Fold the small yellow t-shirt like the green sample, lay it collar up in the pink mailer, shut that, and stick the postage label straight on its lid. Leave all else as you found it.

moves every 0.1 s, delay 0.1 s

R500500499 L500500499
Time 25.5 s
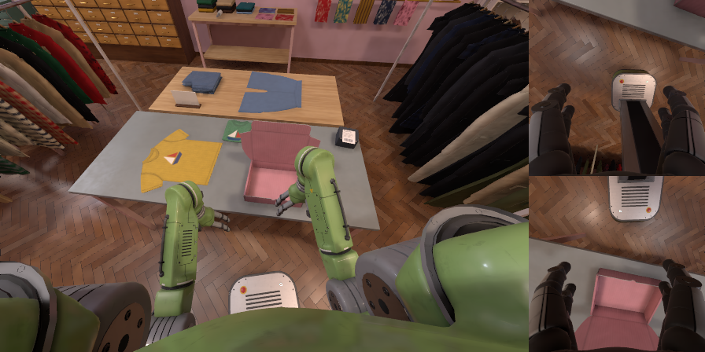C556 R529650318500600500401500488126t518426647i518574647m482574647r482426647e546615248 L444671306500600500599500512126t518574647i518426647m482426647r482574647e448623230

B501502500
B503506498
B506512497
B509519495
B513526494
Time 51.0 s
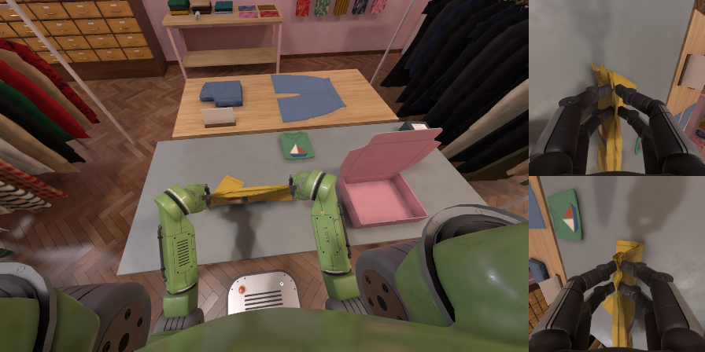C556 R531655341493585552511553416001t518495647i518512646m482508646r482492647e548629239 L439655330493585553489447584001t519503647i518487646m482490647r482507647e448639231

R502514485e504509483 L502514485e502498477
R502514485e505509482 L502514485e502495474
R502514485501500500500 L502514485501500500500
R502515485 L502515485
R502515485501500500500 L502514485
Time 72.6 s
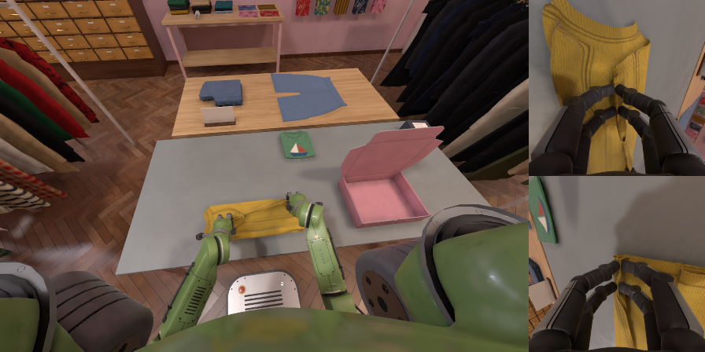C556 R531684341492579561510562422000t518498647i518514647m482509647r482493648e550641227 L459683315493579561490439578000t519504647i518490647m482493646r482509648e433637206

hold
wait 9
R500499499499500500500t500533475i500452465m500455464r500546461 L501500499499500500500t500467476i500546465m500544464r500454462
R500499498497500500500t500515488i500470483m500473483r500527481 L501499498498500500500t500485489i500528483m500525483r500472481
R500499498497500499500t500489498i500498497m500502497r500496496 L500499498497500500500t500509498i500499497m500496497r500502496
R501500498497500499500t500478500i500512500m500516500r500483499 L500499497497500500500t500520500i500485500m500482500r500516499
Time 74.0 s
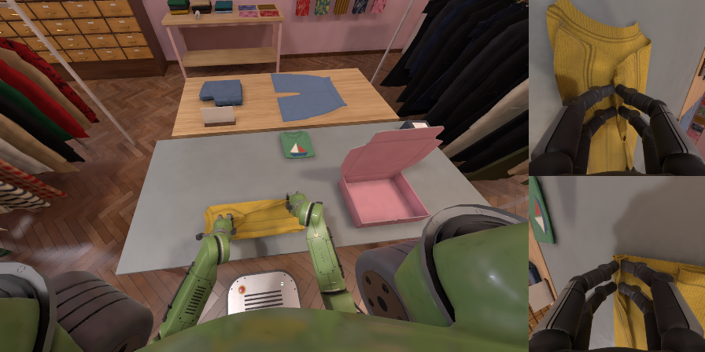C556 R530684340492581559510559420001t518496647i518512646m482509647r482492647e550641228 L459683315493580559490440580000t519506646i518491646m482493646r482509647e433637207

R501500497497500500500t500478500i500516501m500519501r500480500 L500499497496500500500t500521501i500481501m500479502r500518500
R500500497497500500500m500517501r500482501 L500499498496500499500i500483502m500481502r500517501
R500500497496500499500t500495500i500506501m500507501r500493501 L501499498497500499500t500505500i500493501m500493501r500507500
R500499498496500499500t500501500m500501500r500499500 L501499497497500500500t500499500i500499500r500501500
R500499498497500500500i500499500 L500499497497500500500
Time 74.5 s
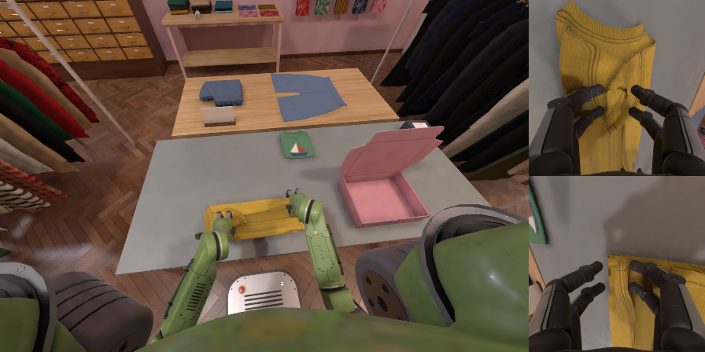C556 R531684339493584554510555417037t518473646i518526647m482526646r482473646e550641230 L459683313493584555490445583037t519527647i518474646m482473646r482526646e435637208

R500499498497500500500 L500499498497500499500i500501500m500501500
R501500498497500499500r500501500 L501499498497500499500m500501500
R501500497497500499500 L501499498496500500500
R500499497497500500500 L500499497496500500500
R500499498497500500500 L500499498497500500500
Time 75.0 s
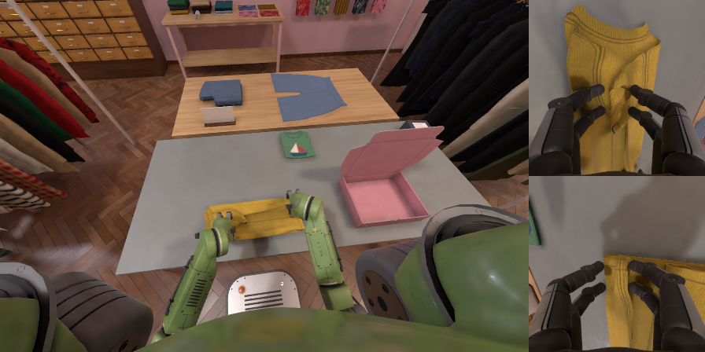C556 R531684337494587549511549414034t518475646i518525647m482526647r482475647e549641232 L459682312494587548489451587035t519525647i518475646m482475647r482525646e436638210

hold
R500500499499500500500 L500500499
hold
hold
R501499499499500500500 L500499502497500499500
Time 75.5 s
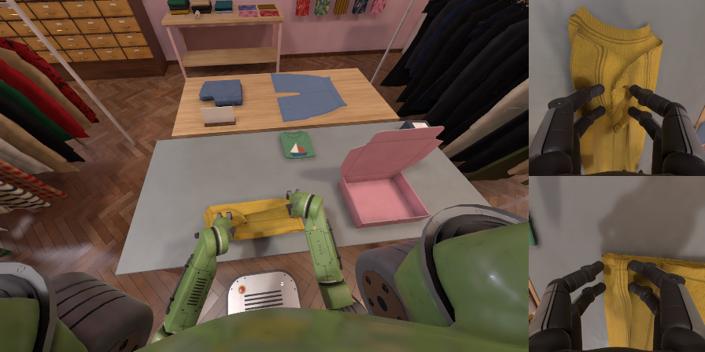C556 R531684337494588547511547412034t518475646i518525647m482526647r482475647e549641233 L459682311494588547489453588035t519525647i518475646m482475647r482525646e437638210

R501499499498500499500 L501497504493500499500
R500499499497500499500 L502496506490500499500
R500498498497500500500 L501497507489500499500
R501497497496500500500 L501498508487500498500
R501497496496500499500 L501498507486500498500
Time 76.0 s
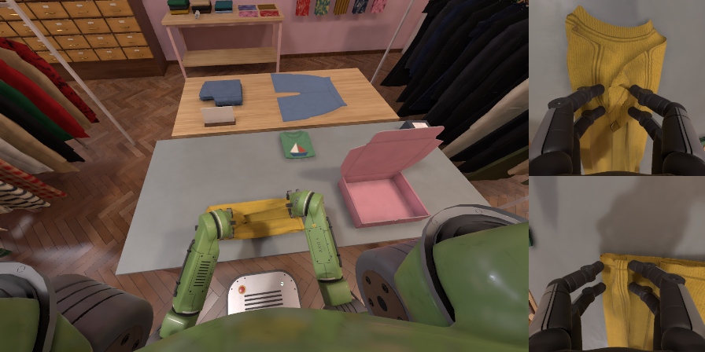C556 R531683336495590543511543410034t518475646i518525647m482526647r482475647e549641235 L460681313496594532489467594034t519525647i518475646m482475647r482525646e441640219

R500496496496500499500 L500498507486500498500
R500495496495500500500 L500500507486500498500
R500492497494500499500 L500504506486500499500
R501489497493500499500 L499508505487500499500
R500490497494500499500 L500506501491500499500
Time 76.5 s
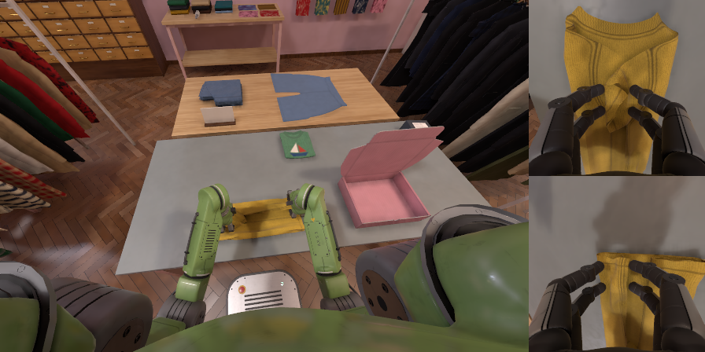C556 R531680334496594534512534407034t518475646i518525647m482526647r482475647e548641239 L460682316499600506488493599034t519525647i518475646m482475647r482525646e447640238

R500492498496500500500 L501502495496500499500
R500493498497500500500 L501500488
R500493497497500499500 L502499483500500500500
R500494497497500499500 L502500481
R500494498497500500500 L502500482
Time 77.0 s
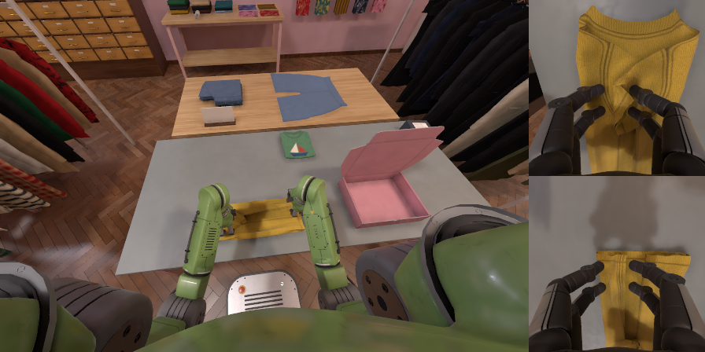C556 R531676333497596526512527404034t518475646i518525647m482526647r482475647e547640244 L461684312500600500488500599034t519525647i518475646m482475647r482525646e447639238

R500493498496500500500 L502500483
R500492498496500499500 L502500483
R500493498496500499500 L502499483
R500493498496500500500 L502498485
R500492498497500500500 L502497488
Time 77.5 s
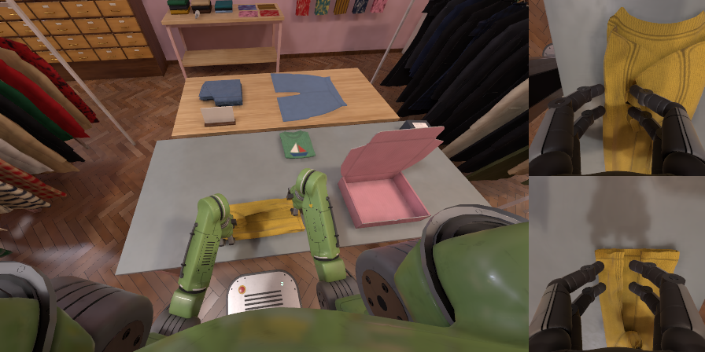C556 R532673332498598520512520403034t518475646i518525647m482526647r482475647e546638248 L462683302500600500488500599034t519525647i518475646m482475647r482525646e445638230

R500493499498500499500 L501496491
R500495499498500499500 L500494494
R500494500 L500491495
R500495500499500500500 L500488496
R500495499 L499485496
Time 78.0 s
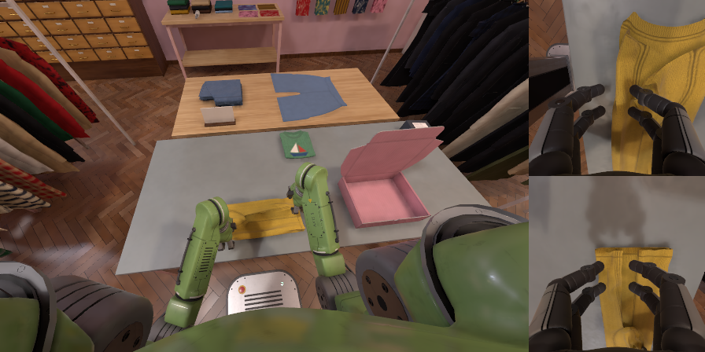C556 R532669331498599516512516402034t518475646i518525647m482526647r482475647e546636251 L462680299500600500488500599034t519525647i518475646m482475647r482525646e444637226

R500496499499500500500 L499484497
R500496499499500500500 L499484498
R501497500499500500500 L499486498
R500498500499500500500 L499489499
hold
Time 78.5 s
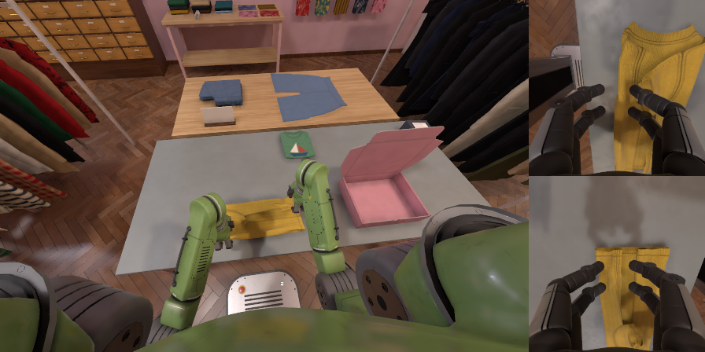C556 R532668331498599514512514402034t518475646i518525647m482526647r482475647e545635252 L461672298500600500488500599034t519525647i518475646m482475647r482525646e444633226

L500498499
hold
hold
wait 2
R493500501499497500500t500499500i500501500r500499500 L498500500500497500500t500501500i500499500m500499500r500501500
R485500502498493500500 L496500500501493500500
